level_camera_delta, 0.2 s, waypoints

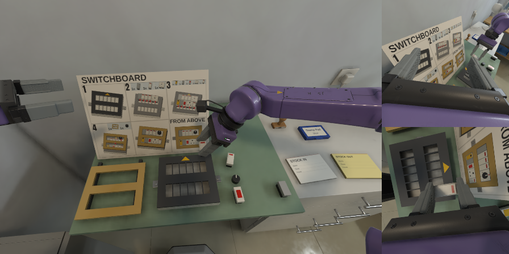R 38 442 304, -49 87 -4, -8 0 100, 44. L -303 245 311, 75 29 60, 63 -2 -78, 94. Base. Camera 554, 0 76 66, 100 0 0

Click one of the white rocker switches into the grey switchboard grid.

R448512472500500500490 B500500500
